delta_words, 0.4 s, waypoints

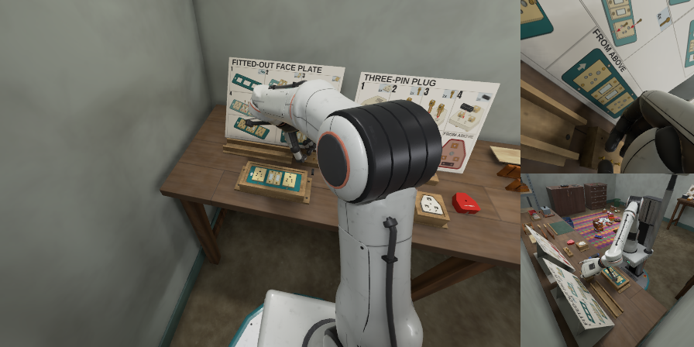R 176 574 579, 37 87 -34, 60 6 80, 4, tips 24 48 155, 25 85 157, 9 62 105, -14 57 93, -30 56 84. Base. Camera 606, 0 75 66, 100 0 0

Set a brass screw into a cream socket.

R down 2 tipaway 0 close 4t500504500i501495500m500500500r500500500l500501500 B500500500
